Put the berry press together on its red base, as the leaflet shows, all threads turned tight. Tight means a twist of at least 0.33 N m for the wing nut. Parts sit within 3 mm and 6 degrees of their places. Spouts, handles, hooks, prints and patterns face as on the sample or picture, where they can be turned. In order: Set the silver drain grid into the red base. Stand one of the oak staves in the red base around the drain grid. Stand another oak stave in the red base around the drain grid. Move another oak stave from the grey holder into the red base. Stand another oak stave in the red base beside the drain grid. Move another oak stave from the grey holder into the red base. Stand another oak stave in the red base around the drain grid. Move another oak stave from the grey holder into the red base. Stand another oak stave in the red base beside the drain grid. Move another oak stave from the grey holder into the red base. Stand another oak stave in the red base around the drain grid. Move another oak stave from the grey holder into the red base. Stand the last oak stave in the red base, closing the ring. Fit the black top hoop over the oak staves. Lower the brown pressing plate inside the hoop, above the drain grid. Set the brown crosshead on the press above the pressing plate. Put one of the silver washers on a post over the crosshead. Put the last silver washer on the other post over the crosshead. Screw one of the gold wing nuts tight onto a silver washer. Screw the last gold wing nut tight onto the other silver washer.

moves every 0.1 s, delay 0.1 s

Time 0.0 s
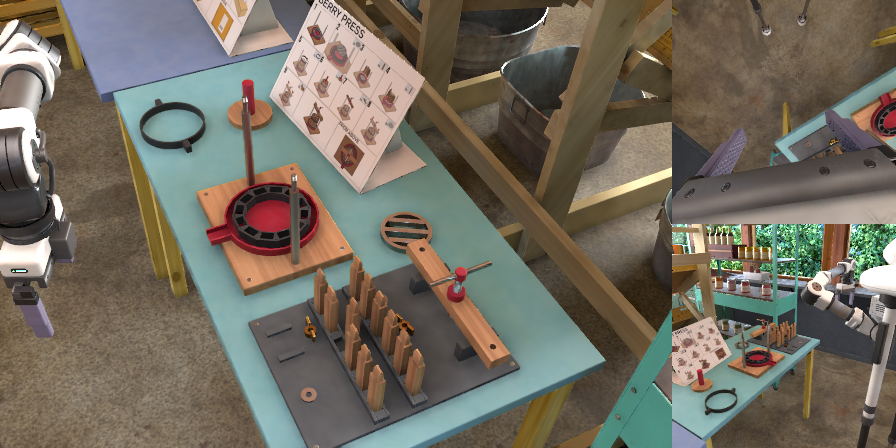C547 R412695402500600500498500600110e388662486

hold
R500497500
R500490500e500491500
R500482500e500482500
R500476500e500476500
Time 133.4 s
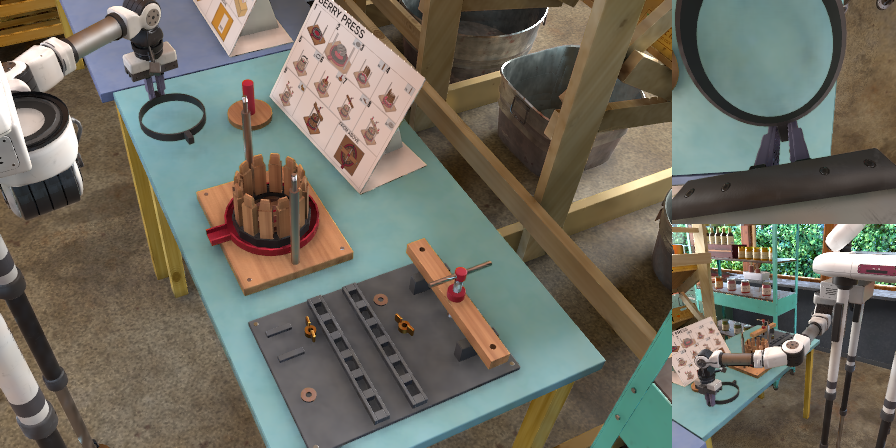C547 R403772609501600501418501443013e350711532

R509466452498484499500
R509466452498484499500e477498484
R509466452498485499500e479494485
R509466452499485499500e481488487
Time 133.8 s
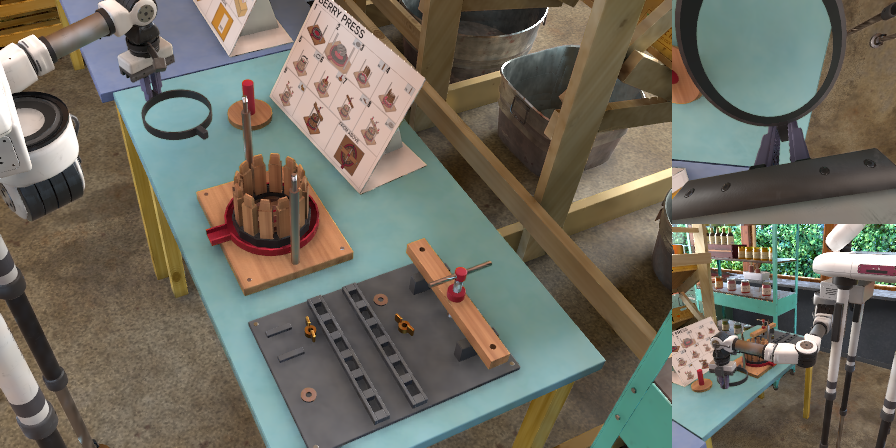C547 R406758590501600501433501426013e340709526

R509466452499485499500e483486488
R509466452498485499500
R509466453498485499500
R509467452498485499500
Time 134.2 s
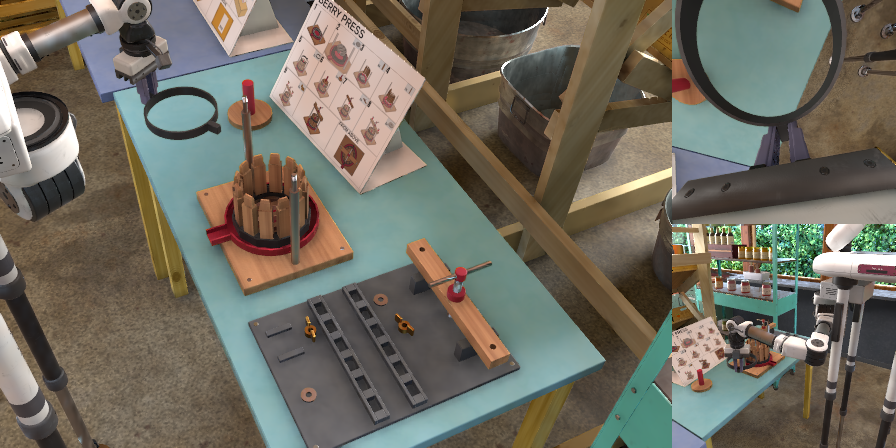C547 R409745570501600501450501413013e333704521

R509466452499484499500
R509466452499484499500e491470493
R510466453499485500500
R512467452499485499500
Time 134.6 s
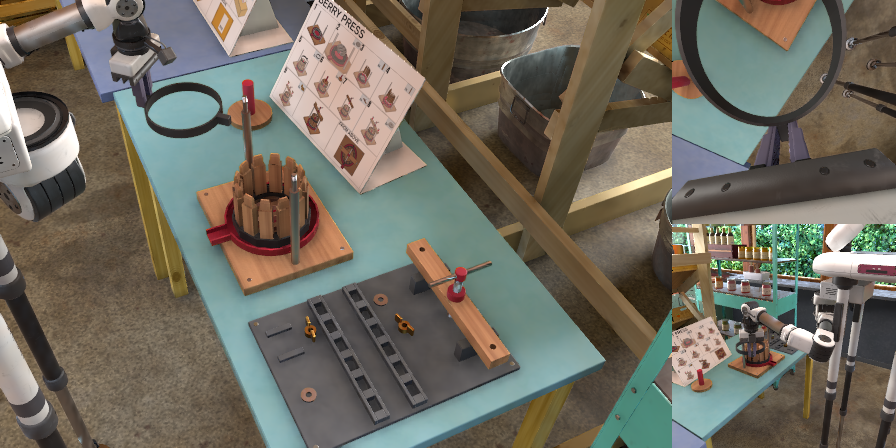C547 R412731551500600501471501404013e329694518

R517469453499484499500e499464498
R523473454499484499500e504449499
R532478457498483499500e515444505
R540484460499482499500e524455514
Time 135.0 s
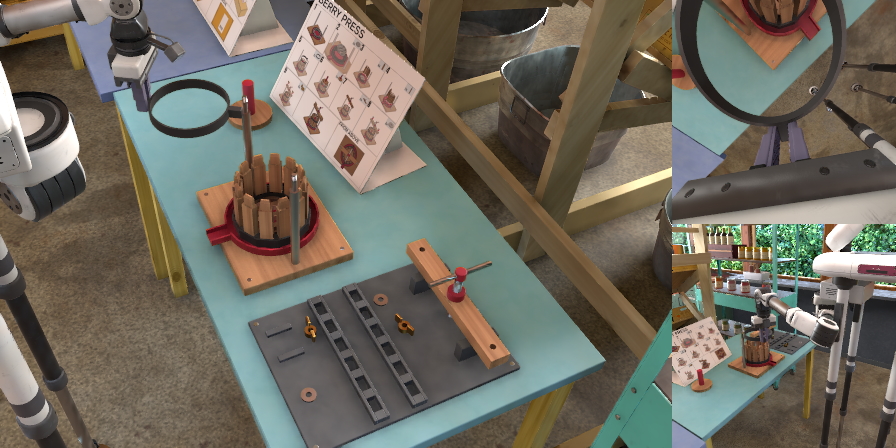C547 R418720531499600501492501400013e331676519

R547491466499482499500e537464523
R551498471499482498500e546479530
R552507475499483498500e551485531
R551516478499483498500
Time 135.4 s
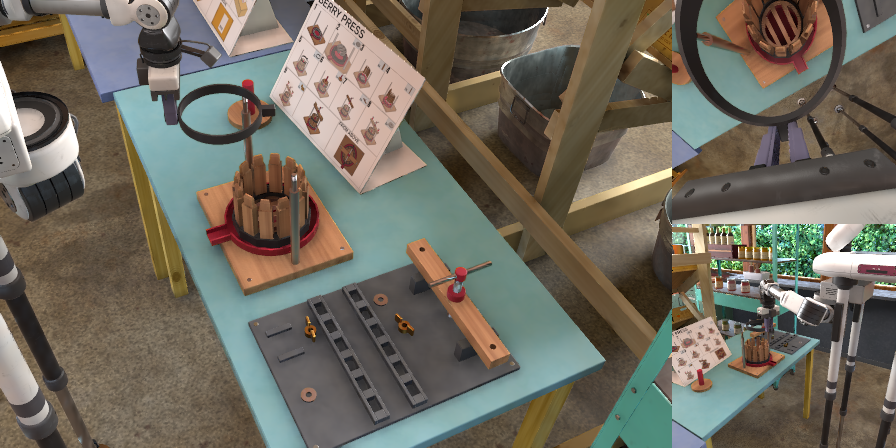C547 R436717517499600500519500402013e350664529

R545528481500485498500
R536539485500488498500
R524546490500492498500
R513548495500495499500
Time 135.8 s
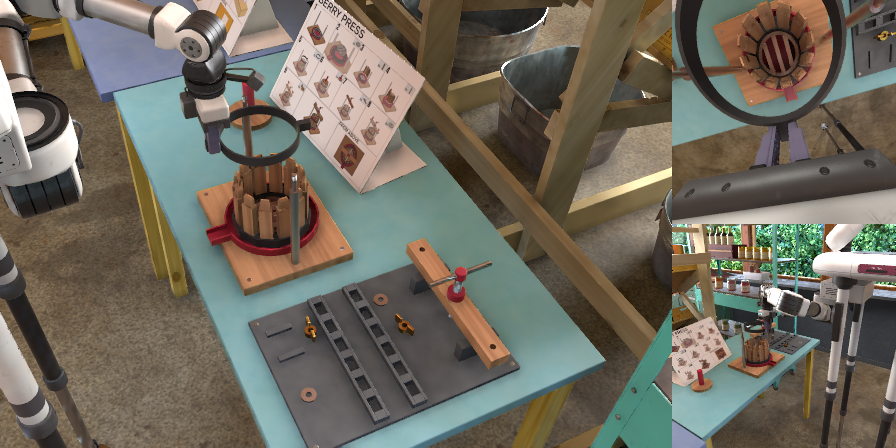C547 R452730510499600500538500407013e368663537

R506539498500497499500
R503527499
R501514500
hold
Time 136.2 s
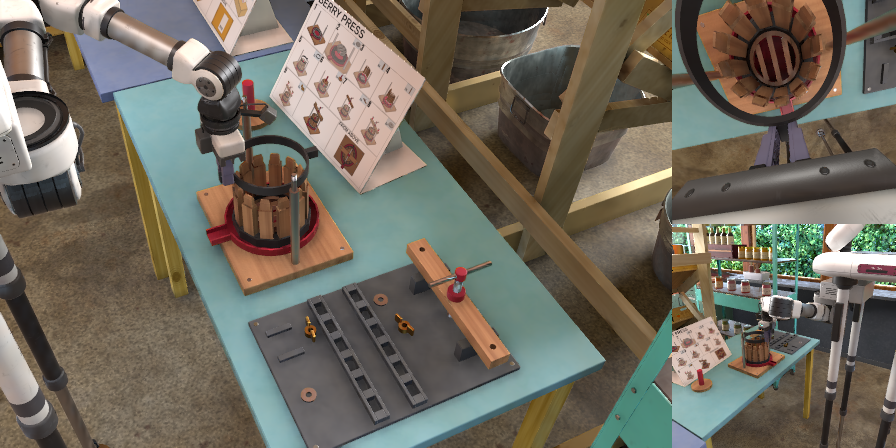C547 R454745509499600500541500409013e372668540

hold
hold
hold
R500503500501500498500
R501507500
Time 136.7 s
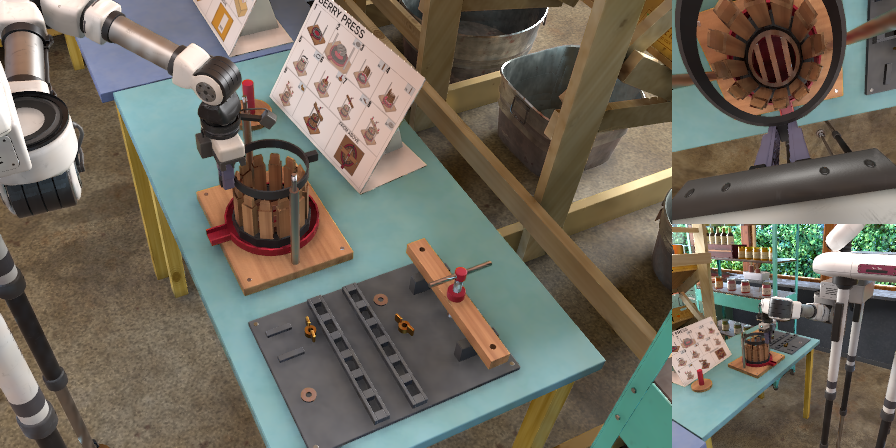C547 R454746509499600500541500409013e371668540

R500508500
R501508500500499499500
R500508500
R500508500
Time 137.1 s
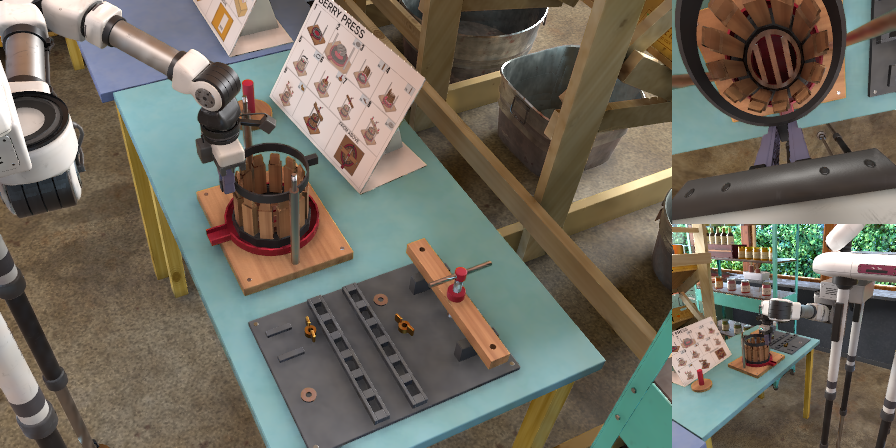C547 R455750509500600500542500409013e372670540

R500508500
R500510500
R500510500499500501500
R499509499499501502500
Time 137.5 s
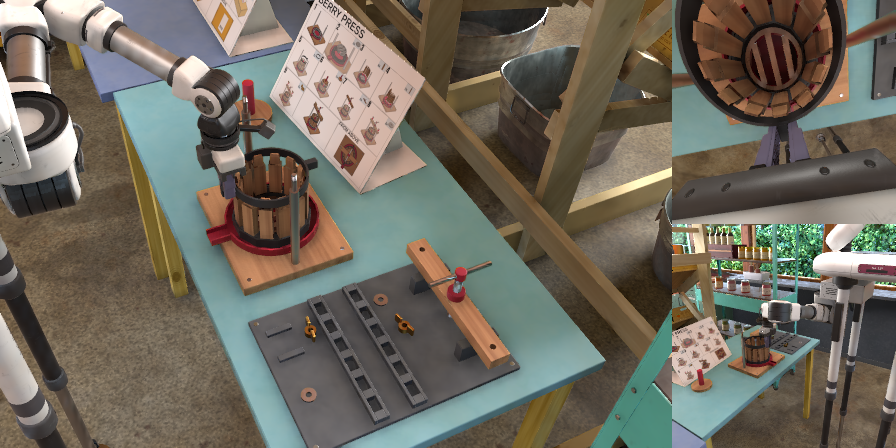C547 R455753509501600500542500409013e372672541

hold
R499502499
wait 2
R500502500499500501512
hold
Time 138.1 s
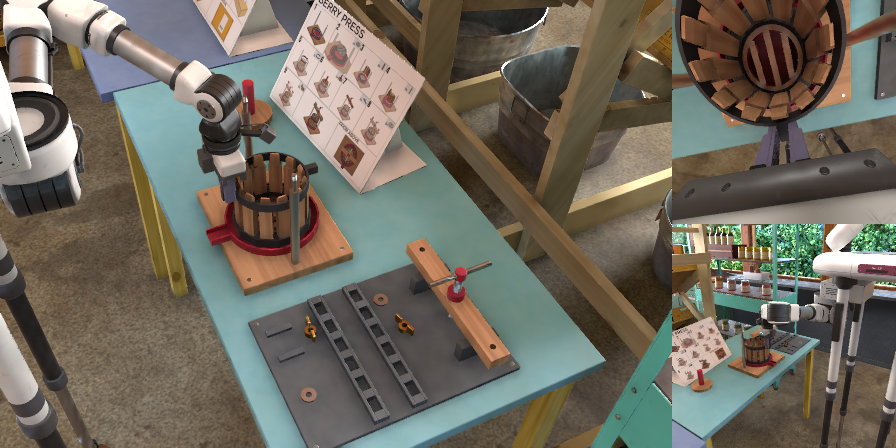C547 R454755509500600500541500409013e373673541

hold
hold
hold
hold
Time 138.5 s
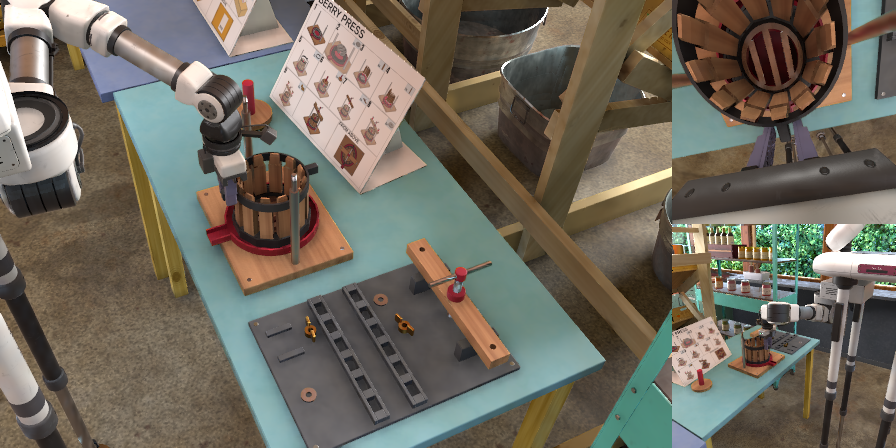C547 R454755509499600499541499409025e373673541

R500494500
R500485500
R497477505500500500522
R492473513
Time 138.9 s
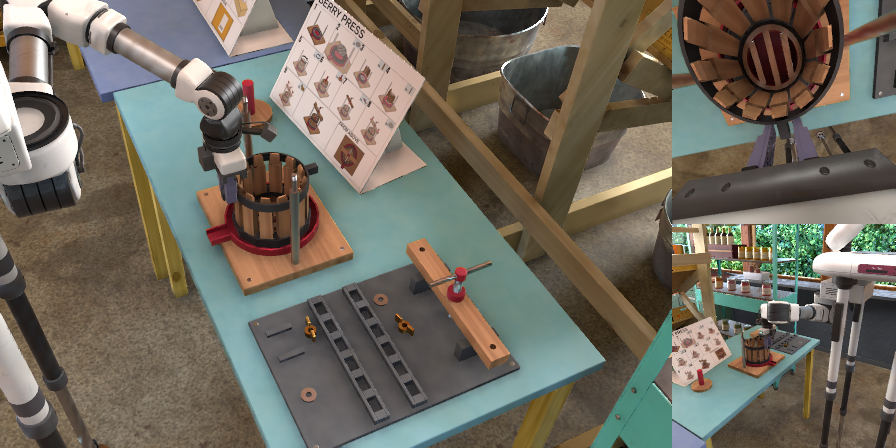C547 R454751509499600499541499409025e371670540

R485475525
R478481537e464498485
R474487545e463503484
R475490549
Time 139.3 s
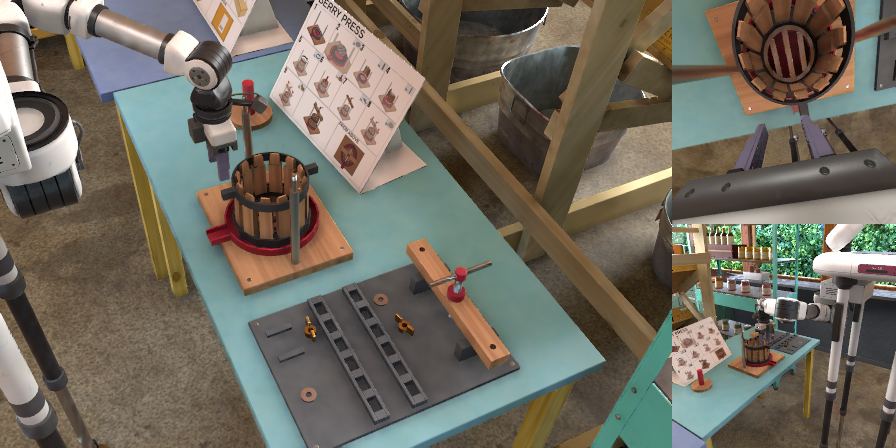C547 R448742521500600499541499409047e358668535

R480493551501500500500
R486496553
R493500554
R501503555
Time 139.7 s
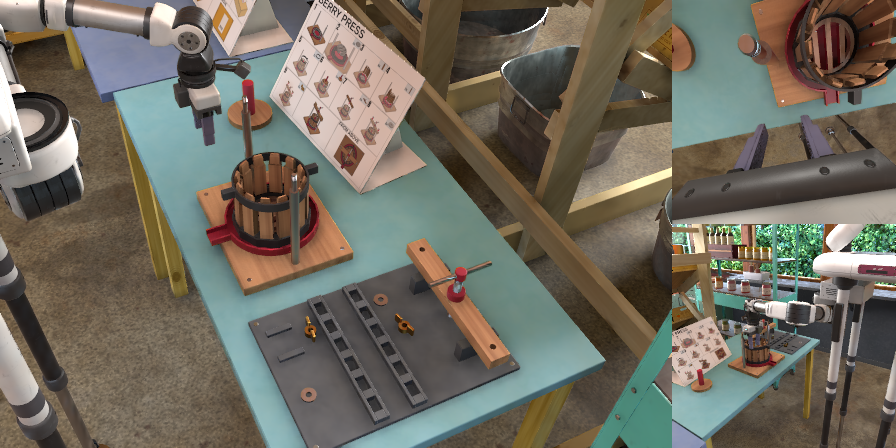C547 R441739543500600499541499409047e352670532

R507506555
R511508554
R513509554
R514509554501500499500
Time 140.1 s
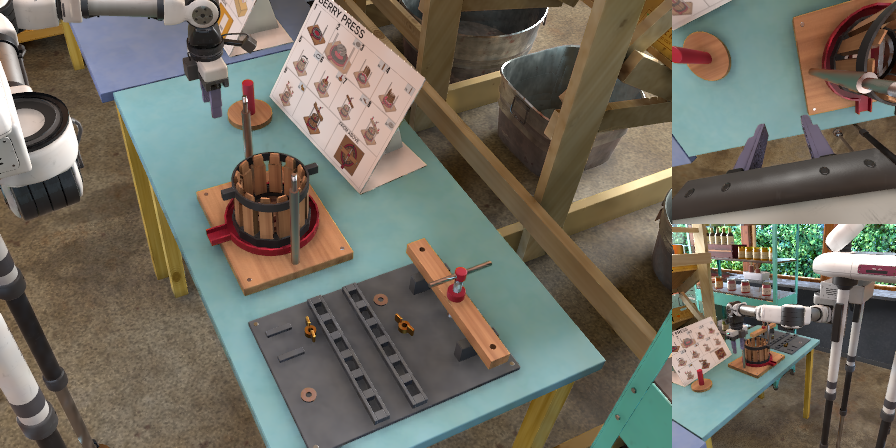C547 R445742565500600499541499409047e361674538

R514510554
R514509554
R514509554
R514509554
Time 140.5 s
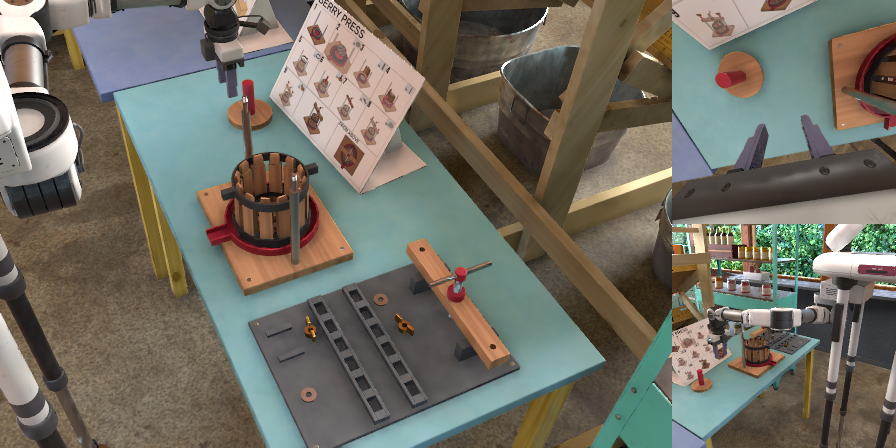C547 R451745587501600499541499409047e374680543

R514513550
R513517545
R510521533
R506522517
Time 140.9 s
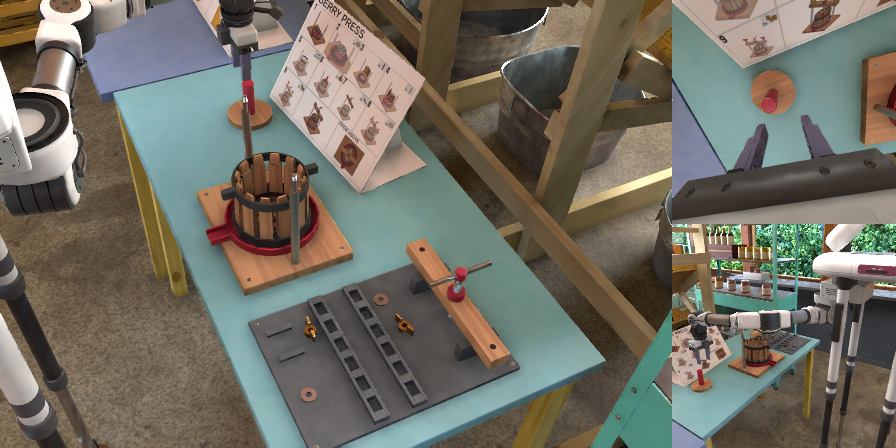C547 R456751607501600499541499409047e391687546

R502517505
R501509500
R501502500
hold
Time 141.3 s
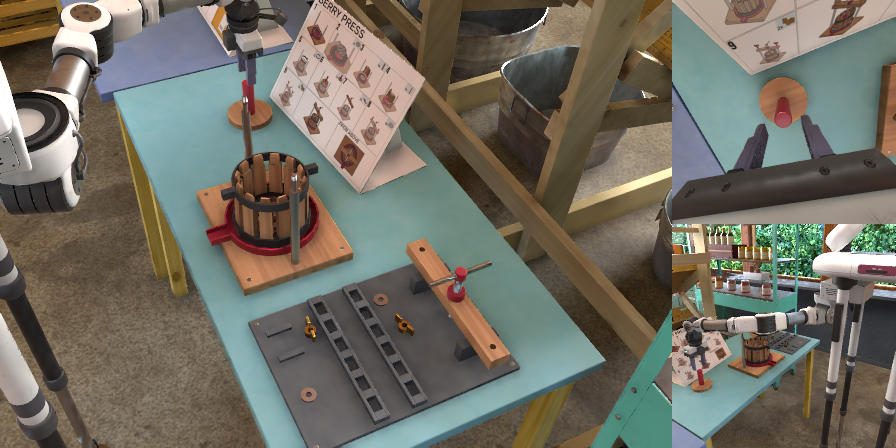C547 R457757610501600500541499409047e393689546

hold
R500507501
R500514501501500500500
R500518501
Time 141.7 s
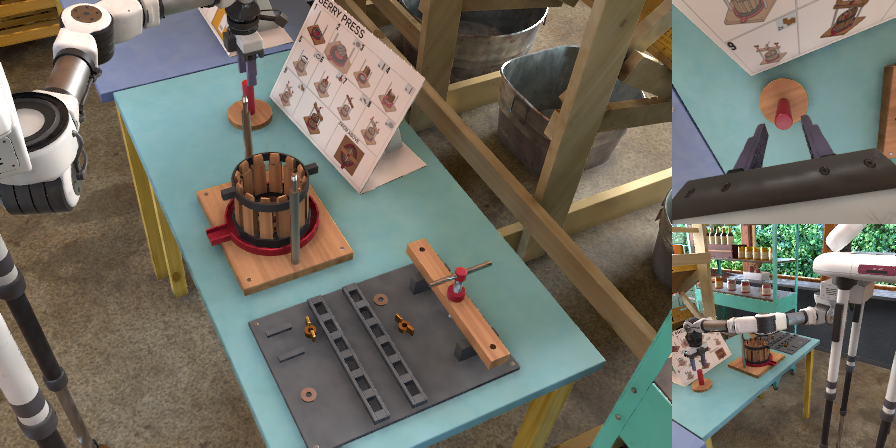C547 R457759610501600500541500409047e393691546

R500517500
R500516500
R500514500
R500508500
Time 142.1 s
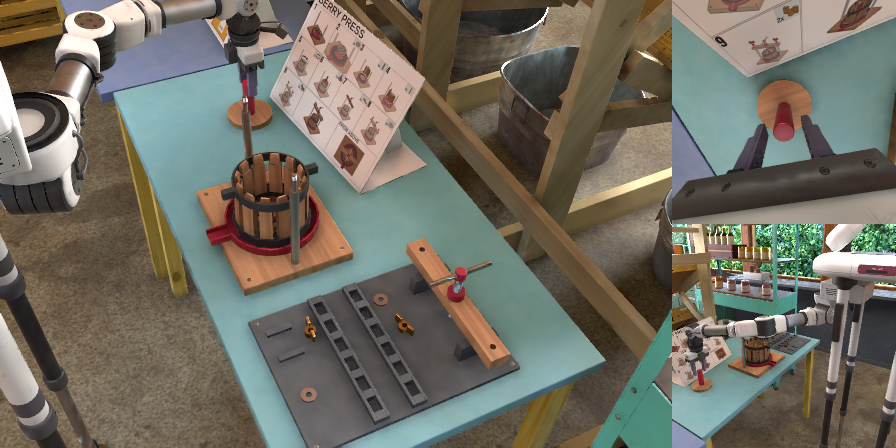C547 R457766610501600501541500409047e393694546

hold
R500500500
R500500500500500500460
R500500500500500500460
R500500500500500500460
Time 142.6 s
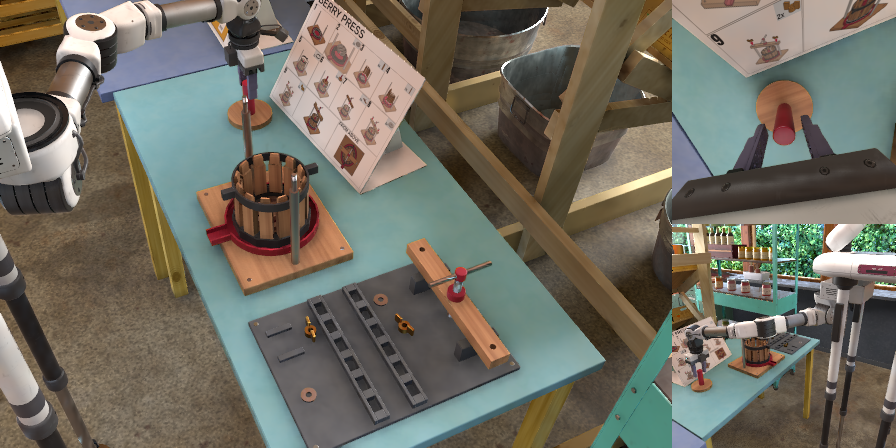C547 R457767610501600501541500409044e393694546

R500500500500500500463
hold
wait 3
R500489500
R501476499
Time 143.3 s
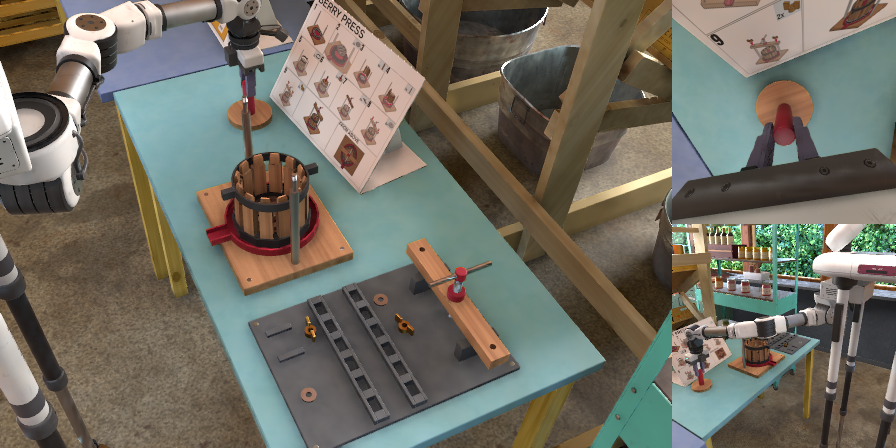C547 R457767610501600501541500409026e393694546

R503461494
R506453487
R511453478
R516458469
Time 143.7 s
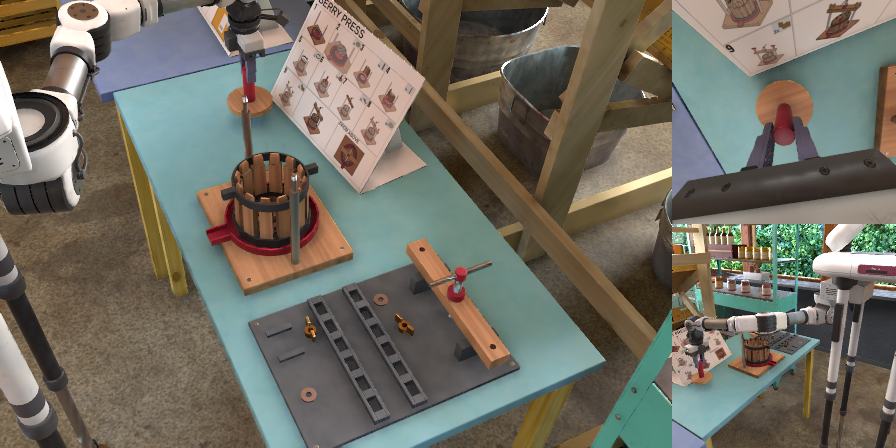C547 R459751606501600501541501409026e390684545

R520466461
R523472456
R524477453
R524478453
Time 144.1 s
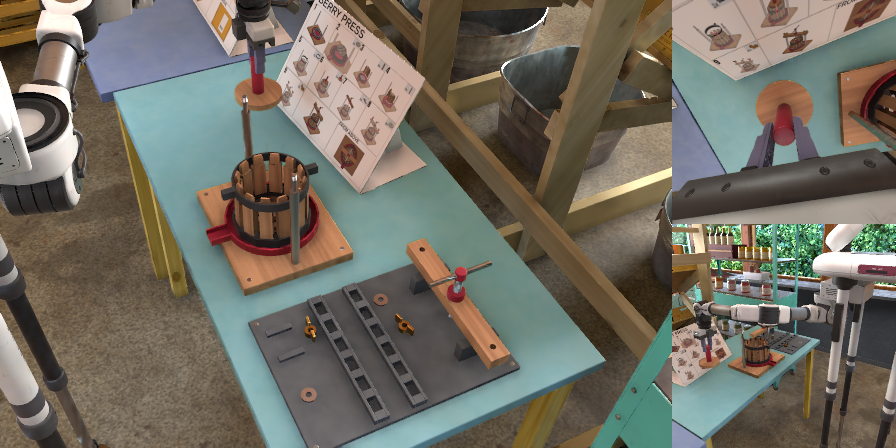C547 R467737590501600501541501409026e387675544

R524478453
R525477454
R524478454
R524478453e509489498
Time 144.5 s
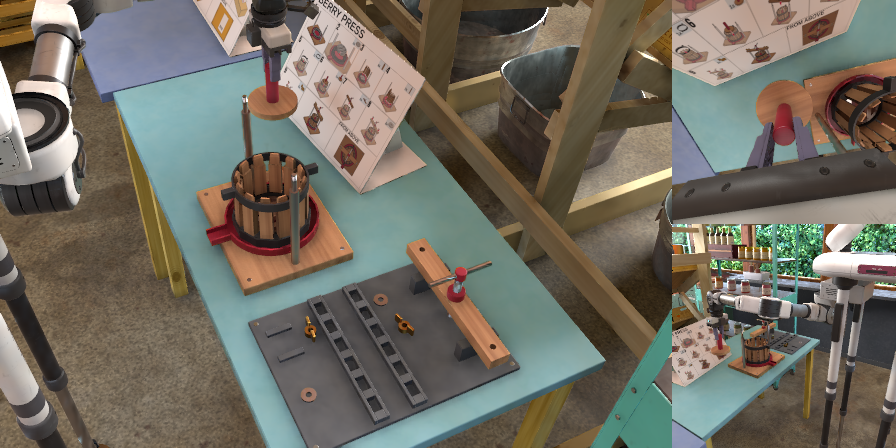C547 R476728570501600501541501409026e389668543

R521480451e510490498
R517482449e507486496
R508486447e501486495
R500489446e496486495
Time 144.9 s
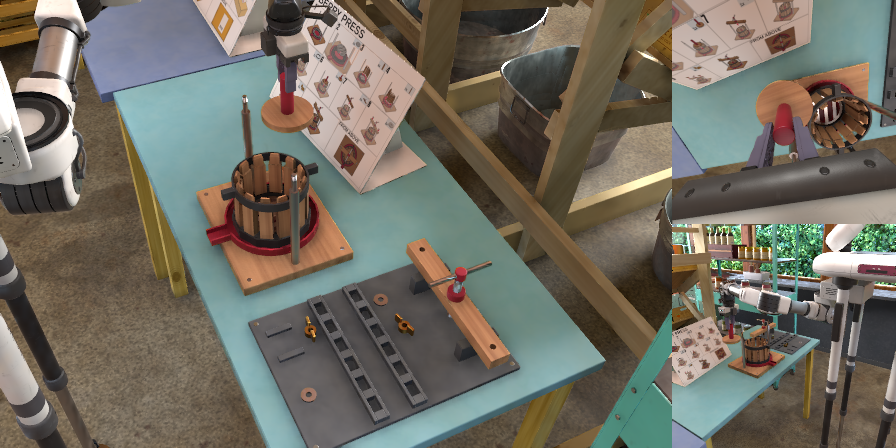C547 R483721549501600501541501409026e392663541

R491494446e489492497
R485499447e487505501
R482506451e488512503
R484513459
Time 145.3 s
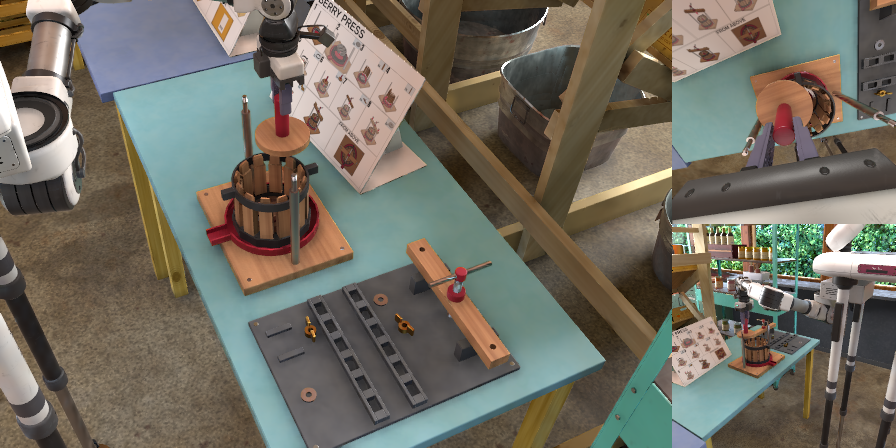C547 R478719527501600501541501409026e388663541

R489518475499500500500
R495520489
R499513498
hold
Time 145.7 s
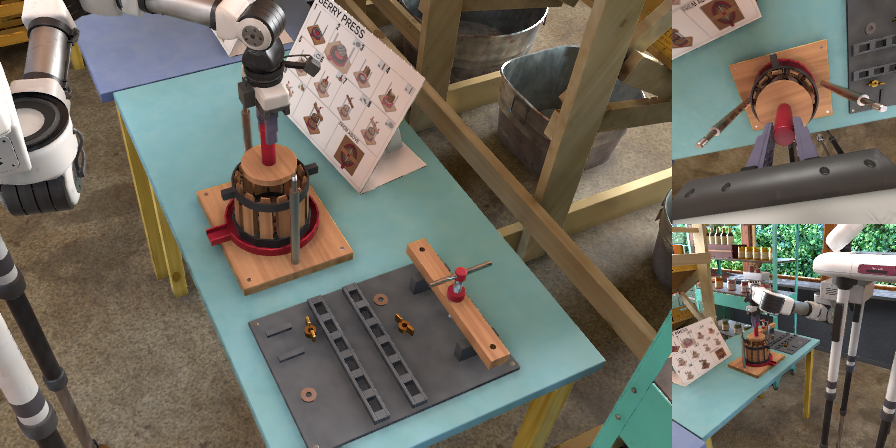C547 R474726518501600500541500409026e386666542

hold
hold
R500504502
R500509502500500499500
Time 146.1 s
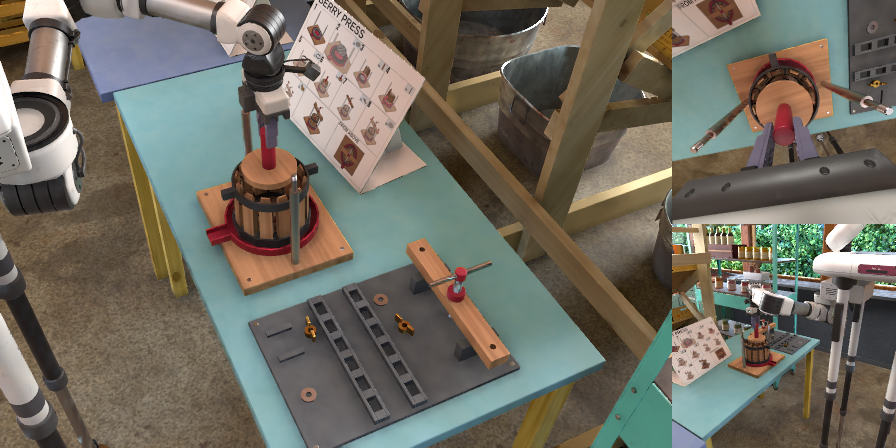C547 R474727518501600500541500409026e386666542

R500510502
R500510501
R500516500
R500523499
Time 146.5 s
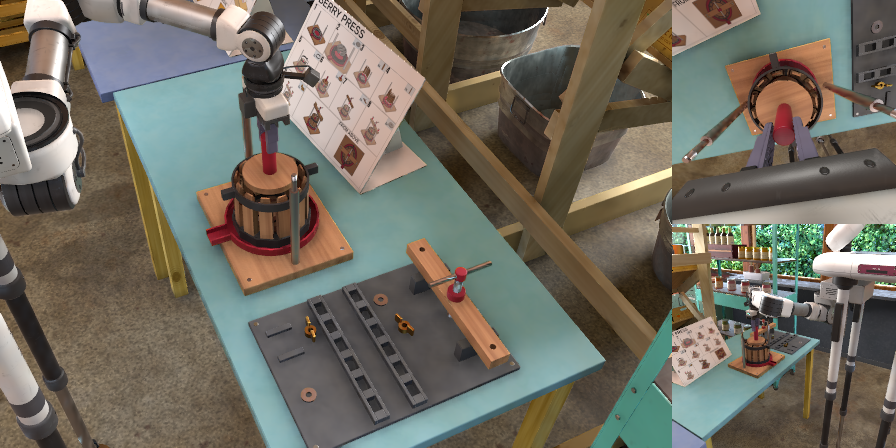C547 R474732519502600500541500409026e386669543

R500528499
R500532500
R500533499
R500533499
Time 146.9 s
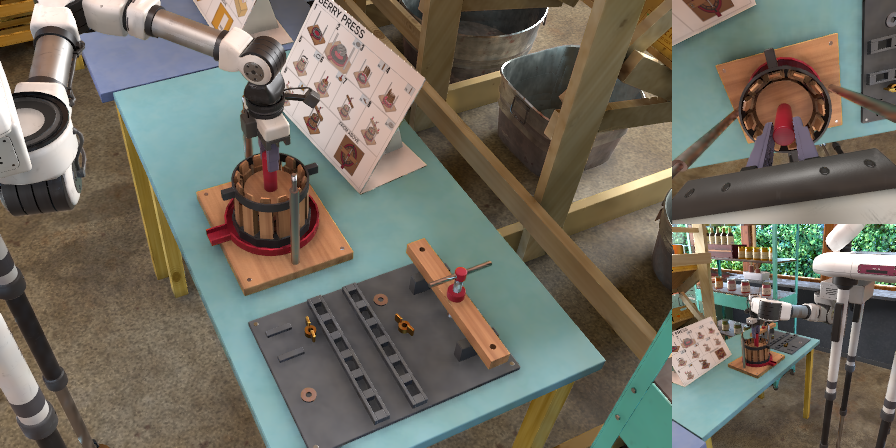C547 R474745518502600500541500409026e387675544

R500528499
R500522500
R500515500
R500511500
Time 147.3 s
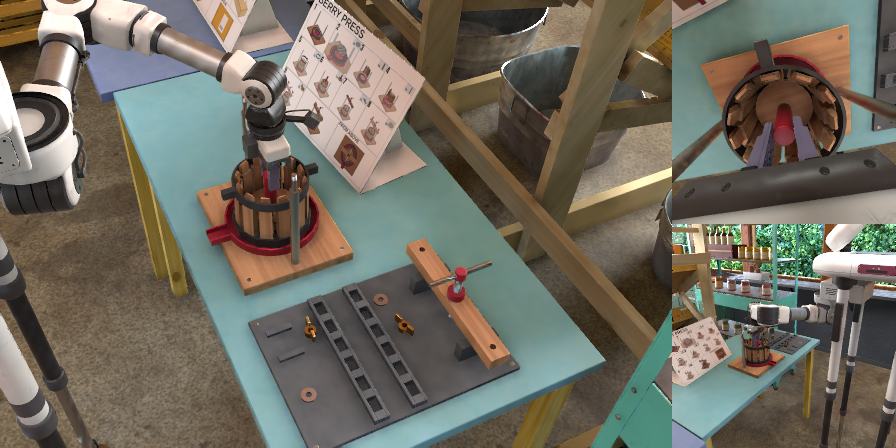C547 R474755518502600500541500409026e388679545

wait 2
R500500500
hold
R500500500500500500514
hold
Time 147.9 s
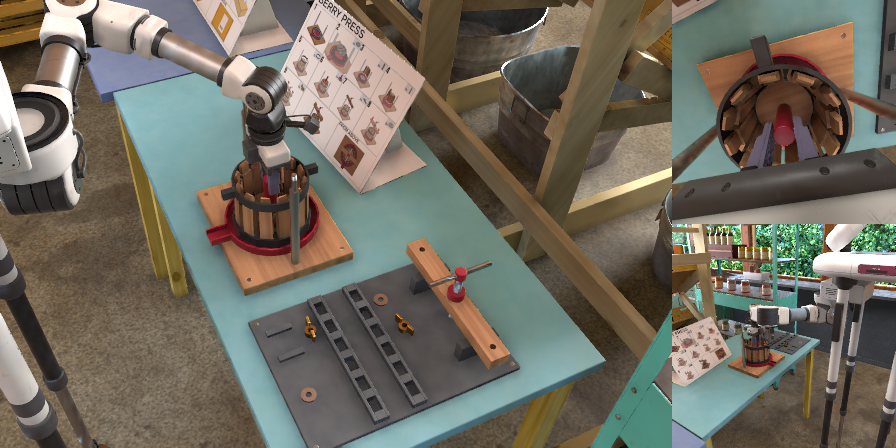C547 R474757518501600500541500409026e389680545

hold
hold
R500498500
R500490500
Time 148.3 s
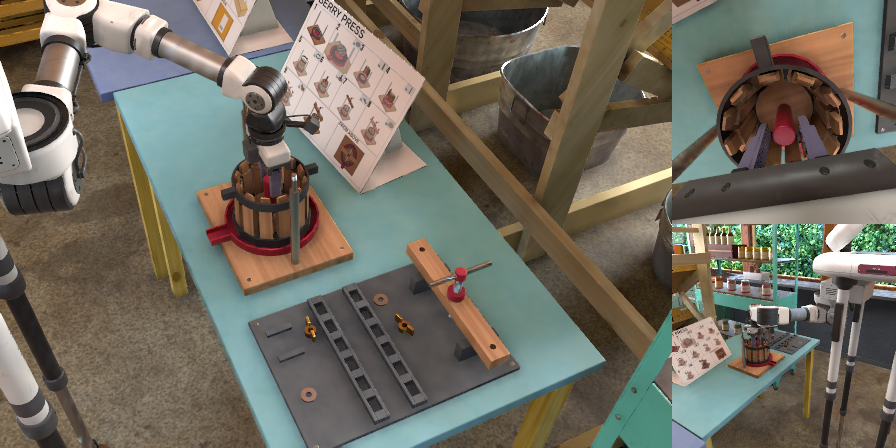C547 R474756518501600500541500409040e389680545

R501481500
R505473498
R513471495
R528476488
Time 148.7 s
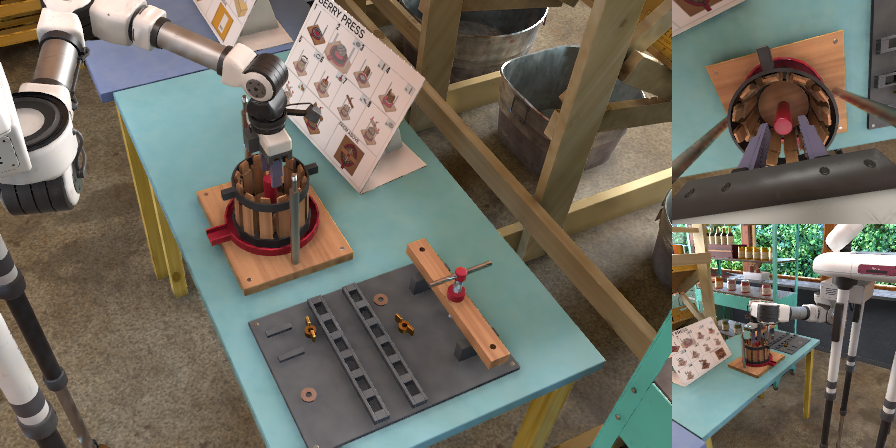C547 R477747517502600500541500409040e390675544

R542483482
R550486479
R551487478
R551488478
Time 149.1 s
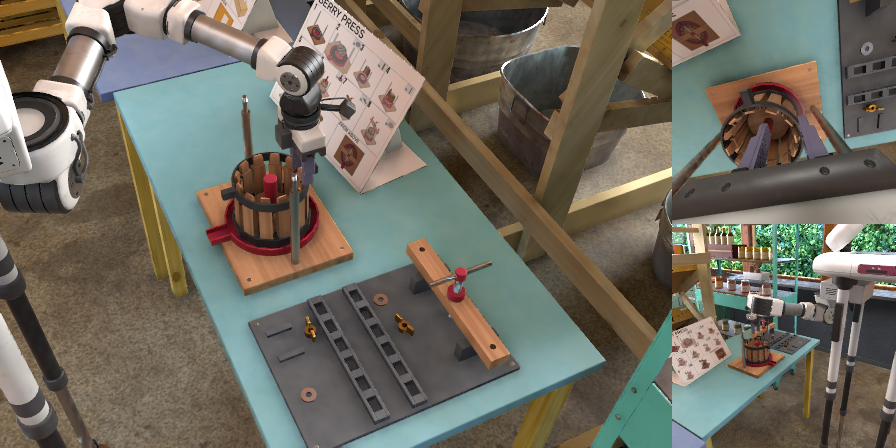C547 R495740509501600500541500409040e411672542

R550488478
R550490476
R549492474e551503481
R548495472500500500500
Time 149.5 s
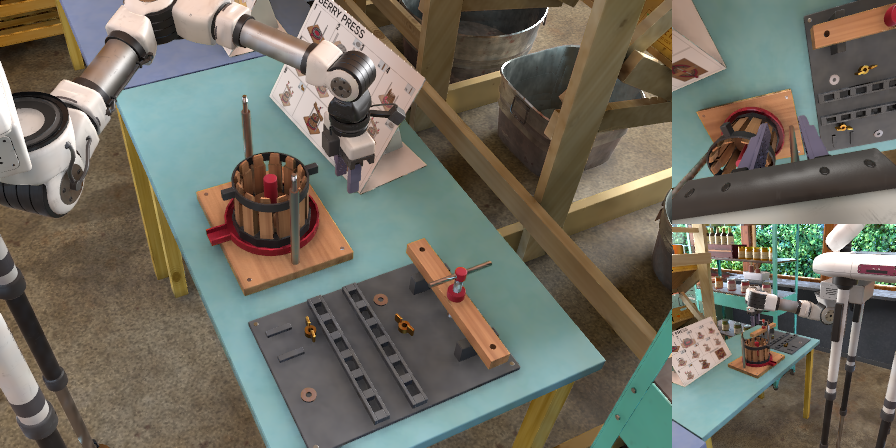C547 R516736498501600500541500409040e432672535

R548497470
R546499467
R544501465
R543504464
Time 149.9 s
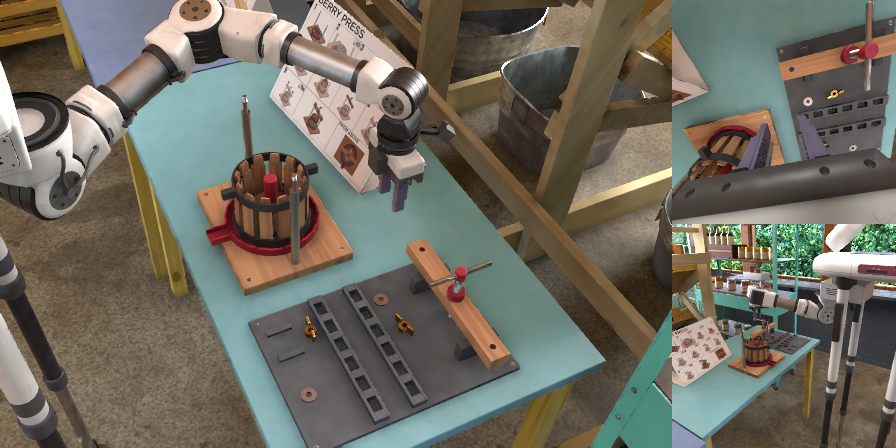C547 R534735484501600500541500409040e452674523

R543506464
R542506463
R541506463
R538511466
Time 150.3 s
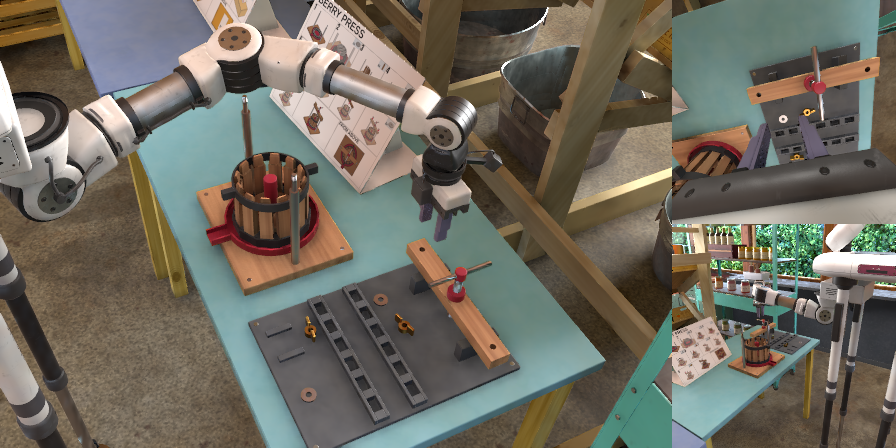C547 R551737468501600500541500409040e468677505

R532517471
R520521483
R508521494
R501513501
